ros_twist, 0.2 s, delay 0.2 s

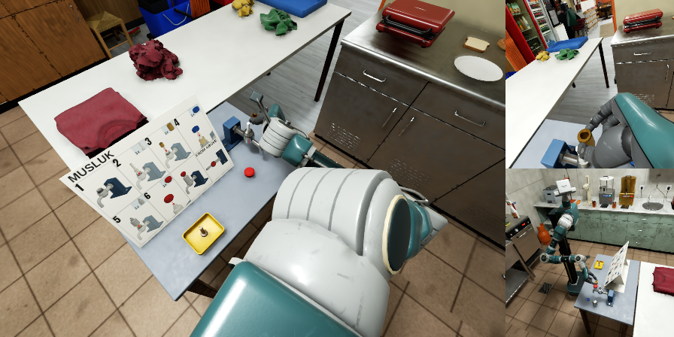R 365 -511 213, 76 -12 -64, -15 -99 0, 7, tips 15 32 125, 15 65 125, 6 44 63, -10 42 57, -22 42 51. Base. Head -57 57. Camera 88 -64 729, 29 -45 -84, -84 -54 0

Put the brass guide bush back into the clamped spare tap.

twist: {linear: {x: 0.023, y: -0.002, z: -0.069}, angular: {x: -0.01, y: -0.01, z: 0.05}}
gripper: {position: 0.000}
thumb: {thumb_x: 0.000, thumb_y: 0.000, thumb_z: 0.000}
index: {index_x: 0.000, index_y: 0.000, index_z: 0.000}
middle: {middle_x: 0.000, middle_y: 0.000, middle_z: 0.000}
ring: {ring_x: -0.005, ring_y: 0.004, ring_z: -0.004}
little: {little_x: 0.000, little_y: 0.000, little_z: 0.000}
cmd_vel: {linear: {x: 0.000, y: 0.000}, angular: {z: 0.00}}
head: {pan: 0.00, tilt: 0.00}
